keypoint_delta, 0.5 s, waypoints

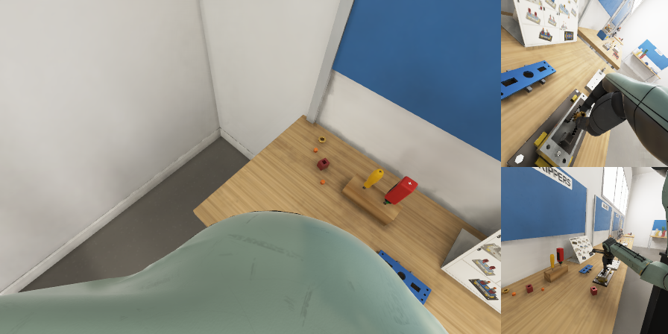R 350 805 -16, 5 100 -3, 82 -6 -56, 4, tips 20 39 148, 22 69 150, 8 55 76, -14 52 67. Base. Camera 887, 0 86 51, 100 0 0

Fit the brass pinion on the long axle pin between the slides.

R500514500504501497496501502t502517495i503482493m500500500r500500500 B500500500
